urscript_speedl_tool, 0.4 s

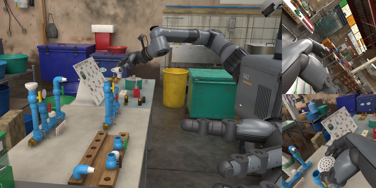R -95 217 1153, -75 63 -20, -25 0 97, 39, tips 16 18 123, 26 74 125, 6 74 125, -14 42 56. L 76 134 245, -99 -7 -11, -10 -1 99, 96, tips 17 13 122, 29 -106 123, 6 -107 125, -18 -107 121. Base. Camera 479, 1 29 96, 100 -2 0

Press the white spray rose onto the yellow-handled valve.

speedl(in_tool([0.066, 0.002, 0.115, 0.05, -0.30, 0.03]), a=5) # right
rq_move(191) # right
set_thumb([0.000, 0.000, 0.000]) # right
set_index([0.000, 0.000, 0.000]) # right
set_middle([0.000, 0.000, 0.000]) # right
set_ring([0.000, 0.000, 0.000]) # right
speedl(in_tool([0.000, 0.000, 0.000, 0.00, 0.00, 0.00]), a=5) # left
rq_move(0) # left
set_thumb([0.000, 0.000, 0.000]) # left
set_index([0.000, 0.000, 0.000]) # left
set_middle([0.000, 0.000, 0.000]) # left
set_ring([0.000, 0.000, 0.000]) # left
set_base([0.000, 0.000, 0.000])
